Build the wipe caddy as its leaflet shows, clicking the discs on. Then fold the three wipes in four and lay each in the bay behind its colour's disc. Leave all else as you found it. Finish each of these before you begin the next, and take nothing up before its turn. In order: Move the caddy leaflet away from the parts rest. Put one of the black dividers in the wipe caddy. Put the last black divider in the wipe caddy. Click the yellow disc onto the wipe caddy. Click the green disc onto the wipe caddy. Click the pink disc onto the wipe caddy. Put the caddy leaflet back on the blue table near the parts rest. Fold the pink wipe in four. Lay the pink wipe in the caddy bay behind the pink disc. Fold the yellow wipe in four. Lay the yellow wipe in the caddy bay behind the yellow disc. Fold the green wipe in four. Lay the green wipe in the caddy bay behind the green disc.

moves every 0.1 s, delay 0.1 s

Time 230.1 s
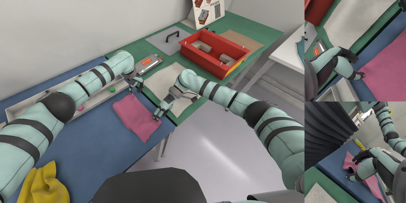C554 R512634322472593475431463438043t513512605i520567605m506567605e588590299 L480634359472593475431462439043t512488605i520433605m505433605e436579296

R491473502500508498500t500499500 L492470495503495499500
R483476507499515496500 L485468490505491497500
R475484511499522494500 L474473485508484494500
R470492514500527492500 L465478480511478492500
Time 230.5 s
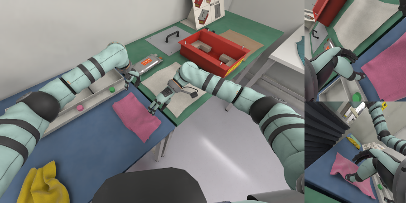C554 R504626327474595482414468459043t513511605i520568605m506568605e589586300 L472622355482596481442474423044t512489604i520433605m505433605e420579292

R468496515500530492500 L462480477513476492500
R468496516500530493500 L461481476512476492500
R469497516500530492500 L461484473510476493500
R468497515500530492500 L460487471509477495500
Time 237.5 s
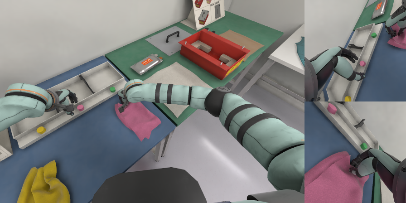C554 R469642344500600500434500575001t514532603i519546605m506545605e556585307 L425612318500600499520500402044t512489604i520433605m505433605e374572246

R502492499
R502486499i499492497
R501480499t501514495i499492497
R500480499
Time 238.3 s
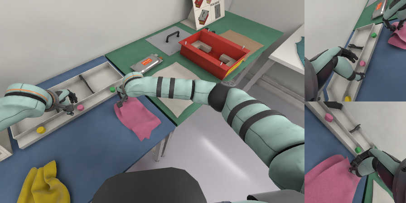C554 R469633344500600500434500575000t514532604i520545605m505544605e557581309 L425612318500600499520500402044t512489604i520433605m505433605e374572246

hold
hold
hold
R505487495
R508476491
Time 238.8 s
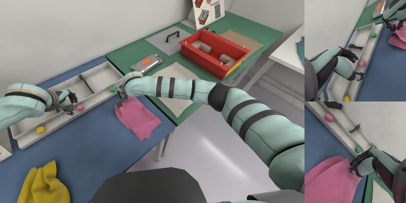C554 R470631343500600500434500575000t514532604i520545605m504543605e558580310 L425612318500600499520500402044t512489604i520433605m505433605e374572246

R511472487
R514472484
R517474482
R517477481e518487504
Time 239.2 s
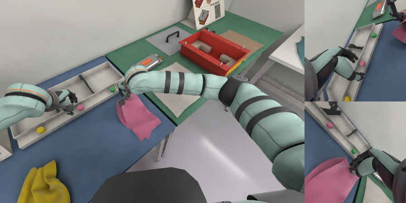C554 R476618336500600501434499575000t514532604i520545605m504543605e566576312 L425612318500600499520500402044t512489604i520433605m505433605e374572246

R515482483
R512488487
R507493493
hold
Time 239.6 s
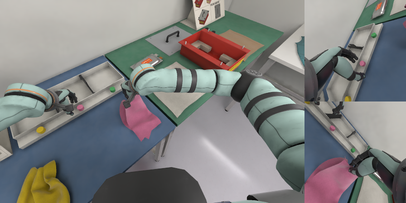C554 R480614332500600500434499575000t514532604i520545605m504543605e571573312 L425612318500600499520500402044t512489604i520433605m505433605e374572246

hold
hold
hold
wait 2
R509500490
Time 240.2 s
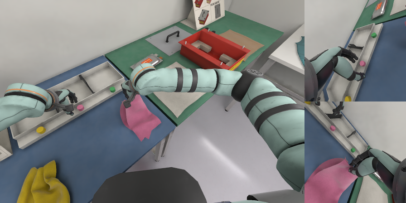C554 R480614332500600500434500575000t514532604i520545605m504543605e571573312 L425612318500600499520500402044t512489604i520433605m505433605e374572246

R517502480
R522504475501500501500
R523507474502500502500
R522511475503500502500
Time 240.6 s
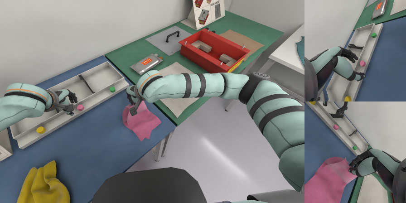C554 R489617322498600502434497575000t514532604i520545605m504543605e580576309 L425612318500600499520500402044t512489604i520433605m505433605e374572246

R521515477504500503500
R519518479505500505500
R518519480505500505500
R516520483505500504500
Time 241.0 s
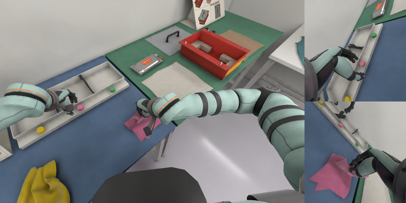C554 R496624314492599508434489574000t514532604i520545605m504543605e590585301 L425612318500600499520500402044t512489604i520433605m505433605e374572246

R513520485504500503500
R510520489
R507519492
R505517494
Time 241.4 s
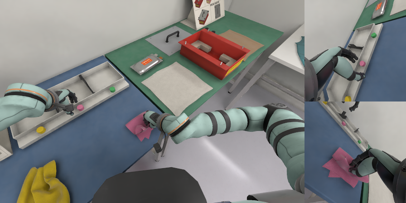C554 R501633309489599513435483574000t514532604i520545605m504543605e596591294 L425612318500600499520500402044t512489604i520433605m505433605e373572246

R504514495
R503507496
hold
hold
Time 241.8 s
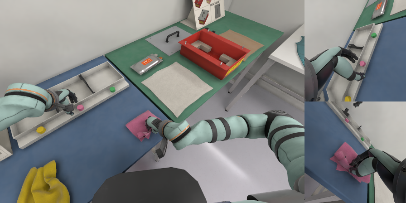C554 R502638307489599512435483574000t514532604i520545605m504543605e597593292 L425612318500600499520500402044t512489604i520433605m505433605e374572246

hold
hold
hold
R500499500
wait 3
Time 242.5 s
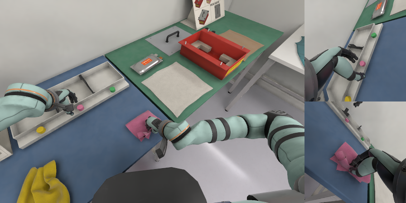C554 R502638308489599512435483574000t514532604i520545605m504543605e597593292 L425612318500600499520500402044t512489604i520433605m505433605e374572246

Rt501512495i499494497m500495497
Rt500502498i500502499m501504499
Rt499491500i500512500m501513500
Rt499487501i500512500m501515500
Rt499485502i500513501m500514501
Rt500492501i500507500m500507501
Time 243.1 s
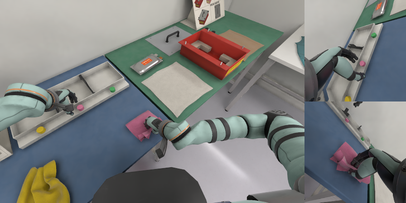C554 R502638308489599512435483574022t513522604i520556605m505557605e597593292 L425612318500600499520500402044t512489604i520433605m505433605e374572246

hold
hold
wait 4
R501499498
R503499497e503497500
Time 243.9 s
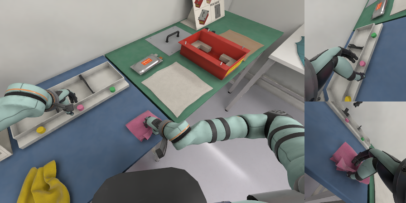C554 R502638307489599512435483574029t513519605i520560605m505560606e597593292 L425612318500600499520500402044t512489604i520433605m505433605e374572246

R505499494499500500500e504496500
R507500492497500498500
R508500491496500496500
R508499490495499495500
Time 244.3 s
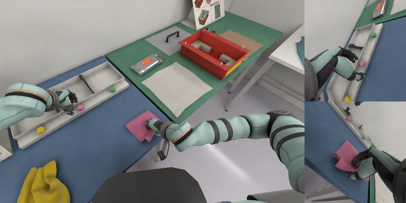C554 R505639304493599508434489574029t513519605i520560605m505560606e598592292 L425612318500600499520500402044t512489604i520433605m505433605e374572246

R507498491495499496500
R506496493496500496500
R504496496497501497500
hold
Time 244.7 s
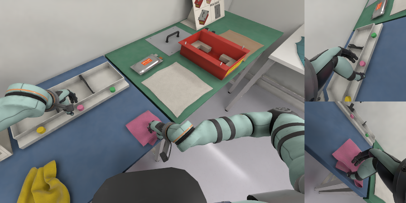C554 R507638302498600502434497575029t513519605i520560605m505560606e598591293 L425612318500600499520500402044t512489604i520433605m505433605e374572246

hold
hold
R501489499t500498500i500502500m500502500 L513500499500499500500
R501478501500499500500t500492500i500508500m500508500 L526502500500497500500
R503472506500498500500t500491500i500508500m500508500 L538504501501496500500
